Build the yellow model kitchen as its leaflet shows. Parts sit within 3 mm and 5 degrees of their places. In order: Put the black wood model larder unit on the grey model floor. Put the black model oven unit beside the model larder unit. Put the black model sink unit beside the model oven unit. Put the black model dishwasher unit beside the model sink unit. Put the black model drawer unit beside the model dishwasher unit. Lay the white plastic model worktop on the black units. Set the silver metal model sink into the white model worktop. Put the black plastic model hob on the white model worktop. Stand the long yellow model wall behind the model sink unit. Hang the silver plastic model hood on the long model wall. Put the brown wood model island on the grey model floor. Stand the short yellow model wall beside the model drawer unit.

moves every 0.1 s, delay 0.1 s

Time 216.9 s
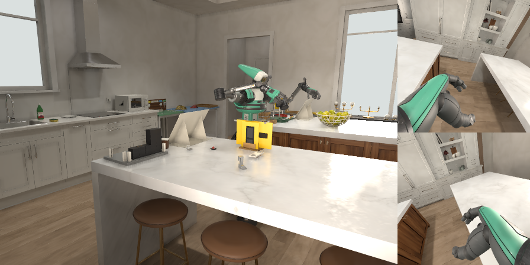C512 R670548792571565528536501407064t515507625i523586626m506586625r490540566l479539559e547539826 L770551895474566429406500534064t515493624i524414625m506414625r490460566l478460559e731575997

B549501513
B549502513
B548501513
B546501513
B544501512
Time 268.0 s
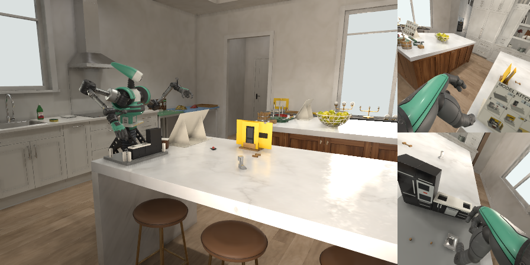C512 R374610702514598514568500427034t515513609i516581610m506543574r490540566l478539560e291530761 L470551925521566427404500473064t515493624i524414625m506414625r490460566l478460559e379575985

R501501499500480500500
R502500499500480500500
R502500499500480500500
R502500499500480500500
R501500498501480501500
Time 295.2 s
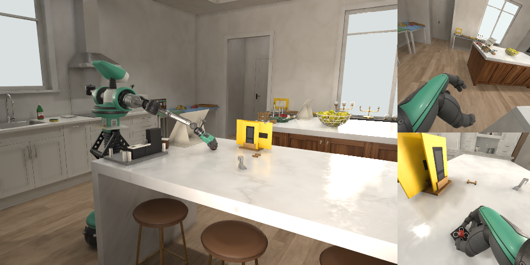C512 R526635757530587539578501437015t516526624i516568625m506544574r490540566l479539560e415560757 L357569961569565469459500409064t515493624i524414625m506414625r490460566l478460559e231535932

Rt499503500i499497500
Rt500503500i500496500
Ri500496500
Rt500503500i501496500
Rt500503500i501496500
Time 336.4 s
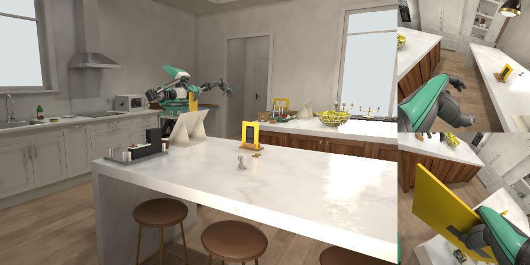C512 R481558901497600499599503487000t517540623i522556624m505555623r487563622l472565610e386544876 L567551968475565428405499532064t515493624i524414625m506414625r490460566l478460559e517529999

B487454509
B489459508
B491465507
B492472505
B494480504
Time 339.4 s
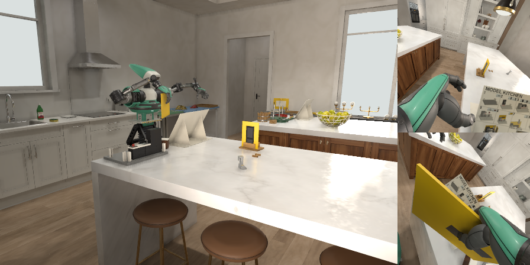C512 R425557827497600498600503500000t517540623i522556624m505555623r487563622l472565610e334544790 L501551905485565426402500520064t515493624i524414625m506414625r490460566l478460559e437529999

B515436509
B515435509
B515436509
B515440509
B513445508
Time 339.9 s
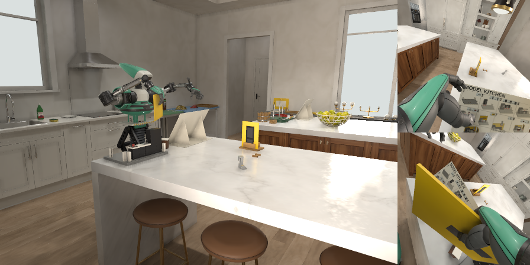C512 R414557797497600498600503503000t517540623i522556624m505555623r487563622l472565610e325544758 L489551878487565425401500517064t515493624i524414625m506414625r490460566l478460559e421529987

B511453506
B508463505
B506475504
B503488502
hold
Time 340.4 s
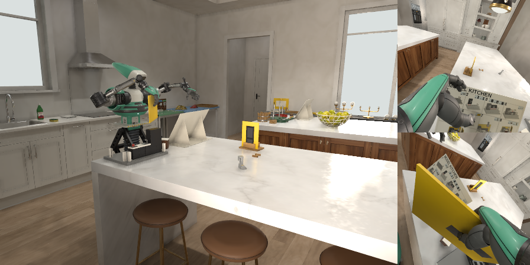C512 R409558781497600498600503505000t517540623i522556624m505555623r487563622l472565610e321544741 L482551863488566426401500515064t515493624i524414625m506414625r490460566l478460559e413529971

hold
R501485504 B500500500
R500470500
R499458493
R500457485501501500500
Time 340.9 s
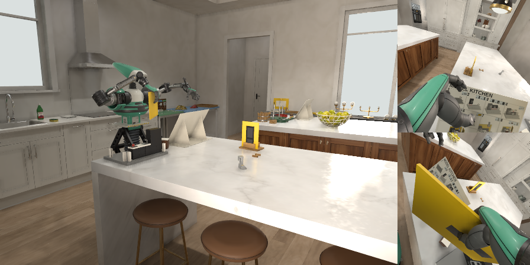C512 R410545781497600498600503505000t517540623i522556624m505555623r487563622l472565610e325541742 L483551864488565425401500515064t515493624i524414625m506414625r490460566l478460559e413529972

R503470471500504500500
R506487456500507500500
R506498446499510500500
R505500443499511500500
R505500443500511500500e494500500
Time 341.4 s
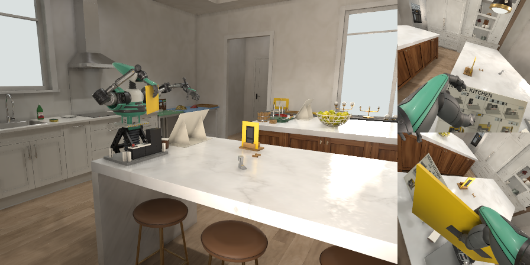C512 R413540760497600498600503492000t517540623i522556624m505555623r487563622l472565610e325540742 L483551864488565425401499515064t515493624i524414625m506414625r490460566l478460559e413529972

R505500443500510500500e497499500
R506499444499510500500e502499500
R506499445499510500500e506500500
R506499445499511500500e508497501 Le500502500
R506499444499511500500e512495501
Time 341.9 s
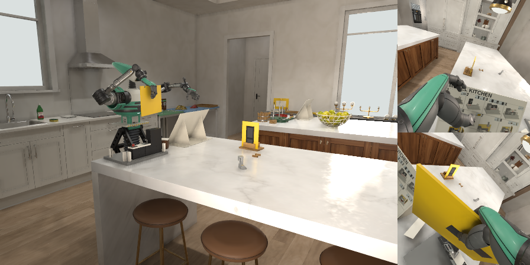C512 R416540729496600500596504472000t517540623i522556624m505555623r487563622l472565610e326539742 L483552864488565425401499515064t515493624i524414625m506414625r490460566l478460559e413528972

R507500444499511500500e514496502
R507499445499510500500
R506504446499510500500
R506511449499510500500
R505525456499509500500
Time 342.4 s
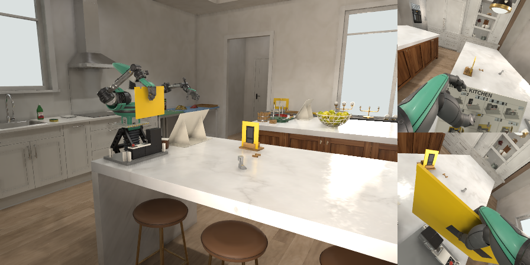C512 R420543701495600501590505456000t517540623i522556624m505555623r487563622l472565610e335537743 L483551864488565425401500515064t515493624i524414625m506414625r490460566l478460559e413530972

R504538466499508500500
R503549477499506500500
R502553485499505499500
R501555491499503499500e486520496
R499553494499503500500e485519498
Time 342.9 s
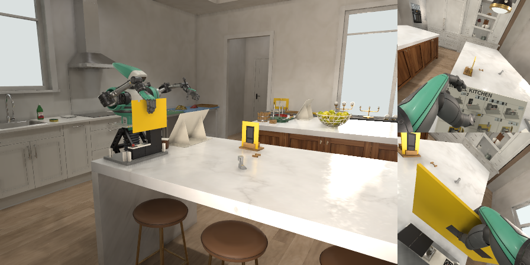C512 R421566692495600500586504448000t517540623i522556624m505555623r487563622l472565610e333546742 L483551864488565425401499515064t515493624i524414625m506414625r490460566l478460559e413530972

R496548499e482516499
R493543503
R492532506
R492523507
R495512505
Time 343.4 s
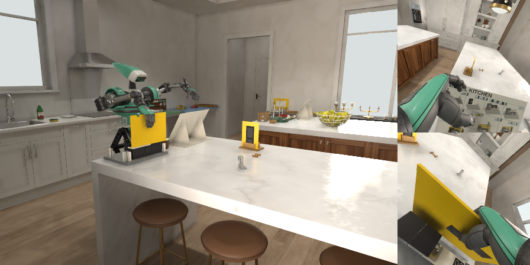C512 R418586693495600500585504447000t517540623i522556624m505555623r487563622l472565610e325552741 L483551864488565425401499515064t515493624i524414625m506414625r490460566l478460559e413529972

hold
R500499501
hold
hold
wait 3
R496501501501501500500
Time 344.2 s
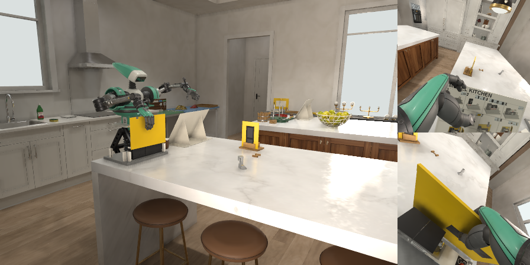C512 R417587694495600500585504447000t517540623i522556624m505555623r487563622l472565610e324553741 L483551864488565425401500515064t515493624i524414625m506414625r490460566l478460559e413529972

R493502501
R491503501501500499500
R492502501
hold
hold
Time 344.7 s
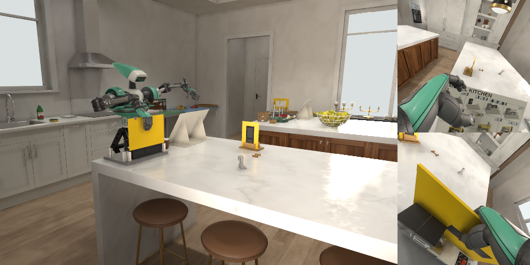C512 R414589694496600501585504447000t517540623i522556624m505555623r487563622l472565610e320553741 L483551864488565425401500515064t515493624i524414625m506414625r490460566l478460559e413529972

hold
hold
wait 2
R499500501
R500502501500499501500
R500504500
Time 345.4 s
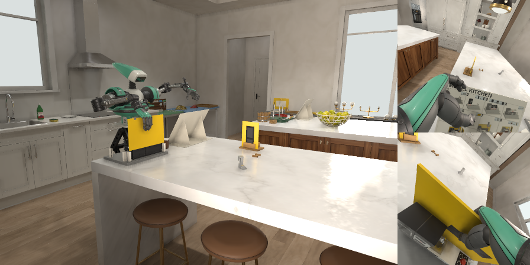C512 R414589694496600501585504447000t517540623i522556624m505555623r487563622l472565610e320553741 L483551864488565425401500515064t515493624i524414625m506414625r490460566l478460559e413529972

R500505500
R499506500
R499506500
R500504500
hold
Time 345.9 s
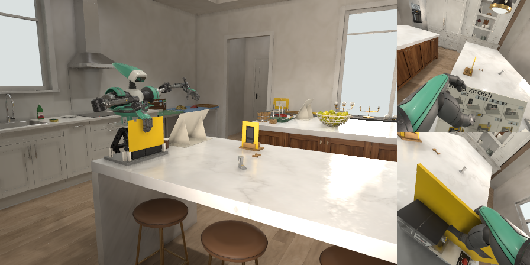C512 R414592694495600501585505448000t517540623i522556624m505555623r487563622l472565610e320554741 L483551864488565425401500515064t515493624i524414625m506414625r490460566l478460559e413529972

hold
hold
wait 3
R499507500
R499515500
R500521500501500500500
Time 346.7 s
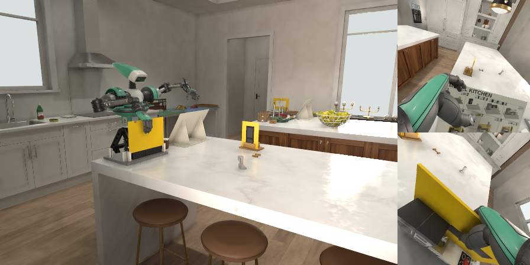C512 R414595694495600501585505448000t517540623i522556624m505555623r487563622l472565610e320555742 L483551864488565425401499515064t515493624i524414625m506414625r490460566l478460559e413529972

R501522499501500501500
R501520499501500501500
R501516500501500501500
R500511500
R500507500
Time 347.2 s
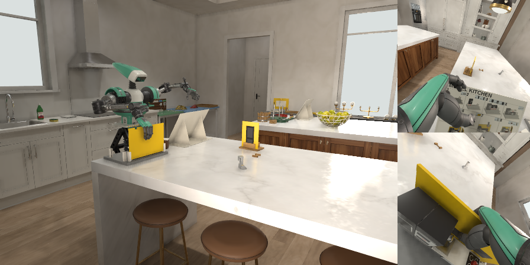C512 R414605694494600503585507448000t517540623i522556624m505555623r487563622l472565610e321558742 L483551864488565425401499515064t515493624i524414625m506414625r490460566l478460559e413529972

hold
hold
hold
R500501500
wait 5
Rt501513495i499494498m500495498
R500500500t500501500i500499500m500499500
Rt500499500i500501500m500501500r500501500l500501500
Rt500499500i500502500m500502500r500502500l500502500
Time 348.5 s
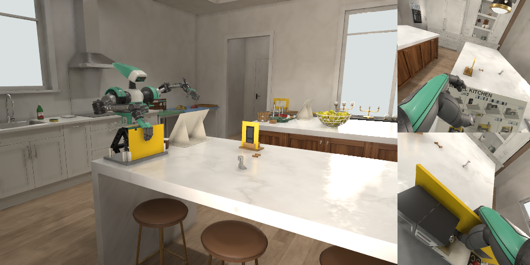C512 R414605694494600503585507448004t517538624i522557624m505556623r487563622l472565610e321558742 L483551864488565425401500515064t515493624i524414625m506414625r490460566l478460559e413529972

Rt500499500i500502500m500502500r500503500l500503500
R500498500m500502500r500501500l500501500
R500488501t500500499m500500499r500499500l500499500
R500476501t500500499i500499500m500499500r500498500
R500464501t500498500i500498500m500499500
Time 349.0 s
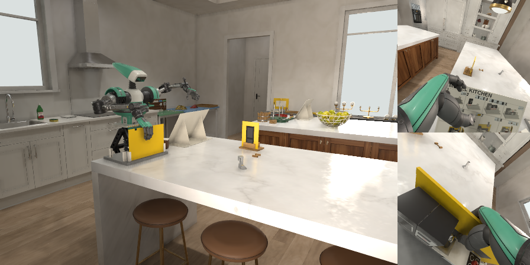C512 R414601694494600503585507448006t517537623i522559624m505557623r487564622l472566610e321557742 L483551864488565425401499515064t515493624i524414625m506414625r490460566l478460559e413529972

R500457501e502485499
R500453501
R500453501m500501500
R500459502
R500464503t499498500i500501500m500501501
